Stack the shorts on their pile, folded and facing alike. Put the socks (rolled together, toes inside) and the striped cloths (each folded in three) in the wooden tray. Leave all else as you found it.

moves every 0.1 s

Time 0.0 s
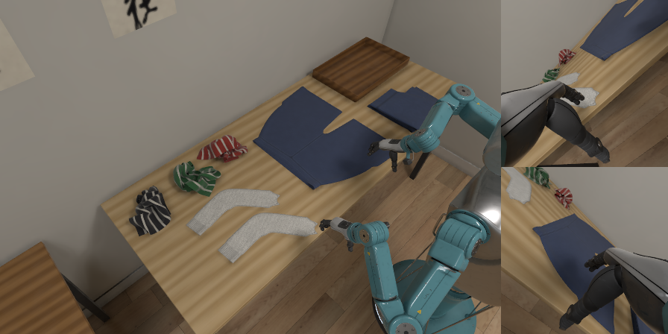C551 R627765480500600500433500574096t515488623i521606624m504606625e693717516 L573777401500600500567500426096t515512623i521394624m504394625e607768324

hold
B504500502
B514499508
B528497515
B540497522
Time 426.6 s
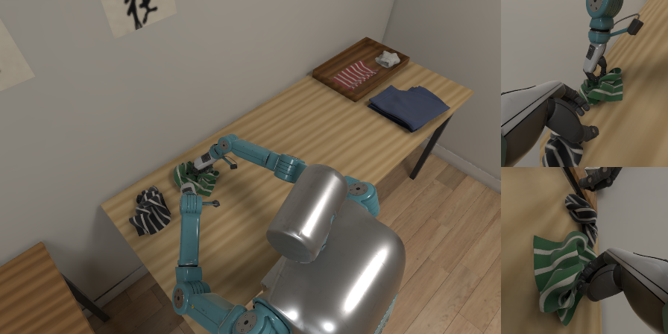C551 R441792489481594529408493462000t515545622i520556625m504555623e530738449 L438776439493598516537517409034t515478625i521428625m504428625e452756340

Rt502511495 Li500501500m500501500
R502497501499501501500m500497499 L502502504499500499500
R504491502497504501500 L504505511498499499500t500499500
R507487504495506501500 L507507516498498499500
R507485504495506502500 L507508517497498499500i500501500
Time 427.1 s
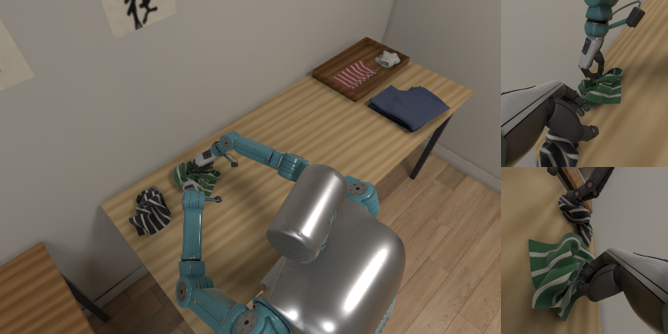C551 R443788490481595526406490468000t515544622i520556625m504554623e533739451 L440778444495599513539514409033t515477625i521429625m504429625e454755345

R507485504495506502500 L507508517497499499500m500501500
R507486504495506502500 L507508517497499499500e507489517
R510487504495506503500 L507508515498498499500e503487514
R514488506494507504500 L506508513498498499500e501487511
R516489507494508505500e526506511 L506509511e501487510
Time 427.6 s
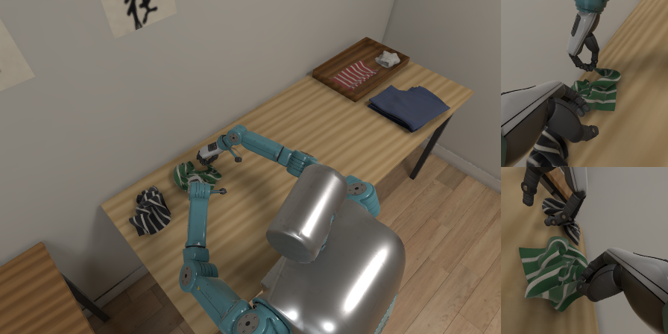C551 R448781492479596519403482481000t515544622i520556625m504554623e542742456 L443782452496600508542509410032t515477625i521430625m504430625e457749353

R517491507494509506500i500488496 L506509511499498500500e503488510
R517490507493509506500 L506508512499498499500e504487512
R517490507493509505500t502512495 L505508511498498499500e505487513
R516490507493508505500 L505509511e507487513
R517489506494508506500t502513495 L506509511499498499500e509487513
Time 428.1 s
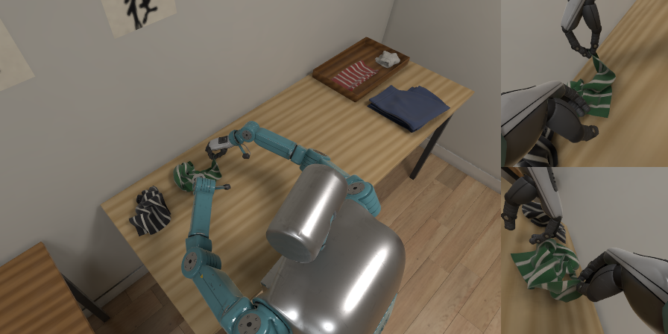C551 R456776496472595512404472500000t515544622i521555625m504554623e555745460 L446787457497600505545506411032t515477625i521430625m504430625e460742359

R513492504496506504500 L505506508e507491511
R506497502498503502500 L502503504
L500501501500500500500
Ri499488495m501497499
L500499500
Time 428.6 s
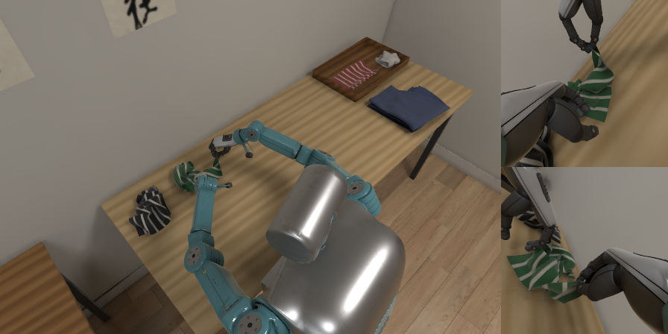C551 R459774496469595510405469505000t515544622i521555625m504553623e560746461 L447788459498600505546505411032t515477625i521430625m504430625e462739362

hold
hold
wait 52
R499500500 L499500499
R496500498 L496500497500499500500 B500500497
R490500494500499500500 L492501493500498500500 B500498493
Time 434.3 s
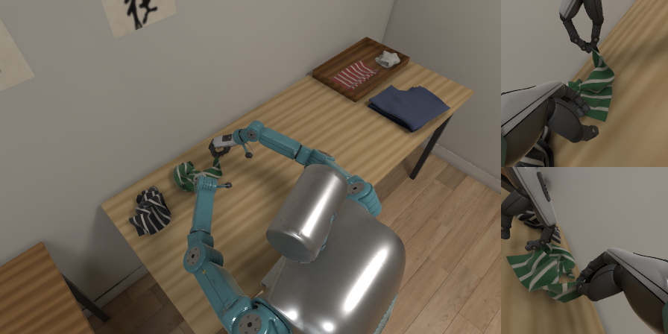C551 R458774496469595510405469505000t515544622i521555625m505553623e559746461 L447788459498600505546505411032t515477625i521430625m504430625e461740362

R485500490500498500500 L488500489500498500500 B500497489
R480500487500497500500 L485500485500497500500 B500496485
R477500484500496500500 L481500482500496500500 B500495482
R474500482500496500500 L479500481500496500500 B500495481
R474500482500496500500 L479500481499496500500 B499495480
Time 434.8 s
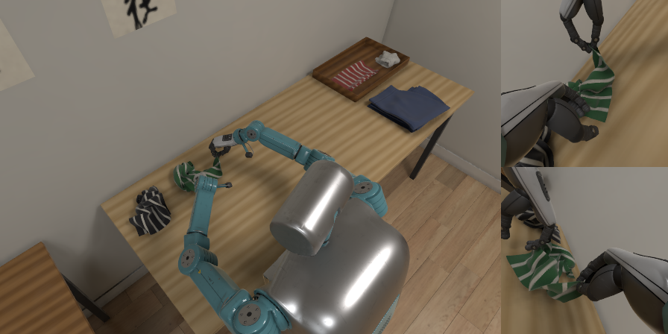C551 R459775497470595510405469505000t515544622i521555625m505553623e559745460 L447788459497600505546506411032t515477625i521430625m504430625e457743362

R474500482500496500500 L480500481500496500500 B499495481
R477499484500496500500 L482500482500496500500 B500495483
R481500487500497500500 L484501485500497500500 B500496485
R485500491500498500500 L488501489 B500497488
R491500494 L493500493500499500500 B500498493
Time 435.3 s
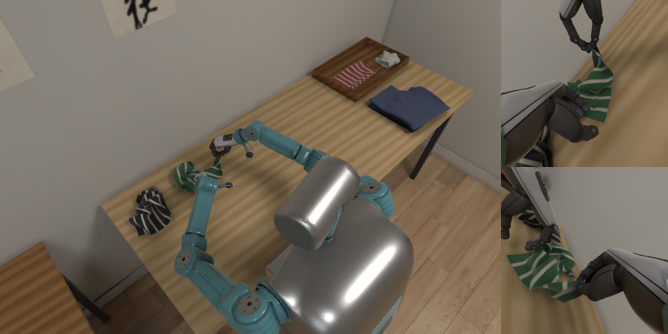C551 R459774497470595510405469505000t515544622i521555625m505553623e559744458 L447788459497600505545506411032t515477625i521430625m504430625e453746362

R496500497500499500500 L497499497
hold
R500500500
hold
hold
R500500500 L502506503499498499500i500499500m500499500
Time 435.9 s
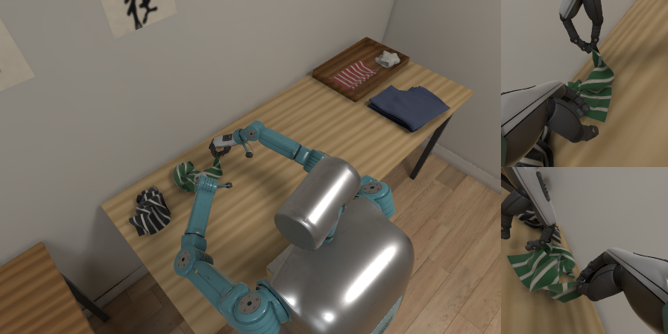C551 R459774497470595510405469505000t515544622i521555625m505553623e558743458 L447788459498600505545506411032t515477625i521430625m504430625e453746362

L503511507497497499500t500502500i500498500m500498500
L504514508496497498500
L504513508497497498500t500501500
L502511505
L500507503
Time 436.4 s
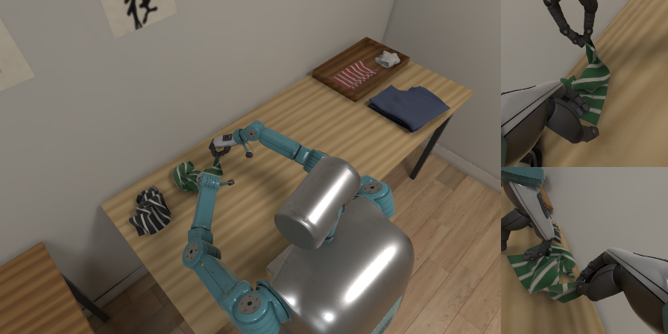C551 R459774497470595510405469505000t515544622i521555625m505553623e558743458 L449794462500600500550500413035t515478625i521428625m504428625e459745368

L499506502
L499506502
L500506501
L499505501t500498500i500502500m500502500
L499503502t500495499i500503500m500501500
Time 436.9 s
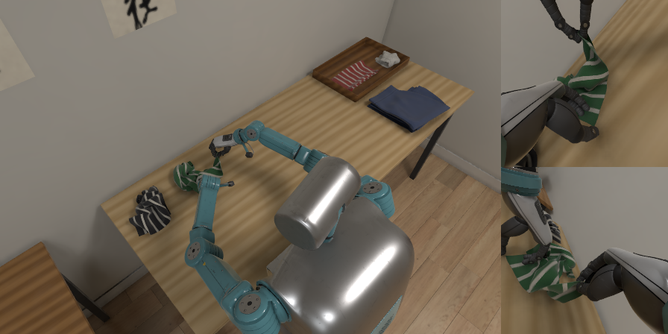C551 R459774497470595510405469505000t515544622i521555625m505553623e558743458 L448797463500600500550500413034t515478625i521429625m504429625e460746369

L499502502t500497500i500502500m500501500
L499502502t500497499i500501500
L499502502t500492499i500504499m500502500e500495503
L499502502t500497500i500503500m500504500e499493503
L498501502499499500500t500496499i500503500m500501500e500493503
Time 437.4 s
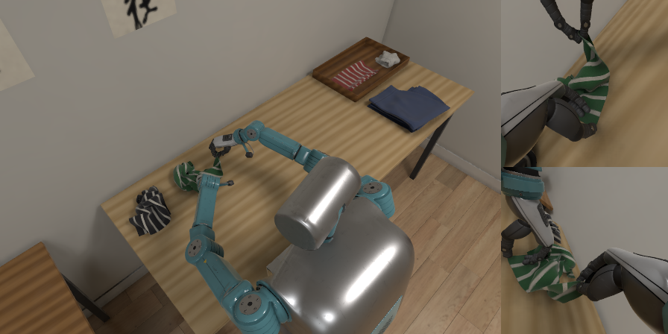C551 R459774497470595510405469505000t515544622i521555625m505553623e558743458 L448797465500600501550501413022t515470624i521434625m504432625e461743370

Lt501490497i500507498m500503499e500495503
L499501502t502483495i500511497m500505499
L498501502m500505499
L499500502m500504499e499494503
L499500502t500495498i500504499m500503499e498493502
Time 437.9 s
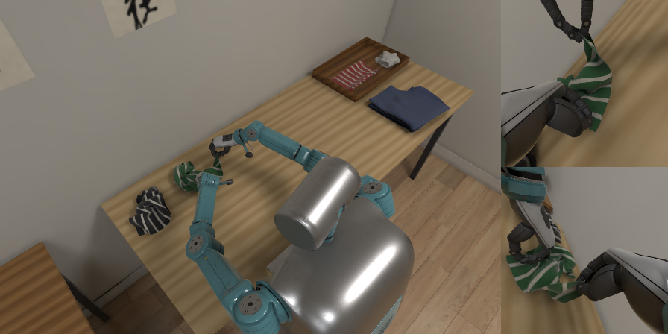C551 R459774497470595510405469505000t515544622i521555625m505553623e558743458 L447798465500600500550500414000t517456620i521444622m504438623e461741372

L498500502t498510505i500496503m500501502e500494502
Li500497503
Lm500501502
Lt500496499i500502500m500501500
Lt501487496i500506498m500504499
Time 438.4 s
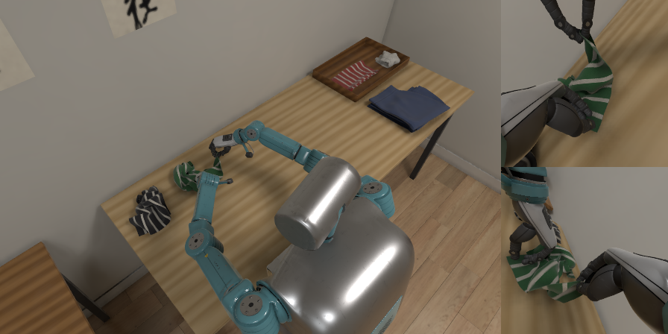C551 R459774497470595510405469505000t515544622i521555625m505553623e558743458 L447797466500600500550500414007t515464624i521443625m504440625e461739372

L499501501t501486496i500507498
Lt501488496i500507498m500504499e499496501
Lt501492497i499506498
Lt500508502i500497501m500499501
Lt500509503
